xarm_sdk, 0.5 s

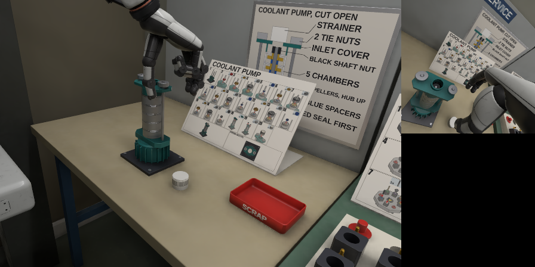R 513 -185 256, 1 0 -100, 98 -19 1, 92, tips 22 11 177, 34 125 178, 9 124 178, -14 58 94, -30 55 84. Base. Camera 46 -711 457, 68 61 -41, 69 -72 7
arm.set_servo_cartesian([512.6, -185.0, 256.3, 179.6, 0.1, 78.8])
arm.set_gripper_position(574)
arm.move_thumb(21.7, 11.2, 176.9)
arm.move_index(33.6, 125.3, 178.4)
arm.move_middle(8.6, 123.9, 178.1)
arm.move_ring(-13.9, 57.6, 93.9)
arm.move_little(-30.0, 55.3, 84.4)
base.move(0.0, 0.0, 0.0)

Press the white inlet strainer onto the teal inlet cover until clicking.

arm.set_servo_cartesian([492.4, -242.2, 163.2, 179.7, 0.6, 94.2])
arm.set_gripper_position(399)
arm.move_thumb(21.7, 22.3, 176.9)
arm.move_index(33.5, 109.9, 178.4)
arm.move_middle(8.5, 106.8, 178.1)
arm.move_ring(-14.3, 57.6, 93.5)
arm.move_little(-30.2, 55.1, 83.9)
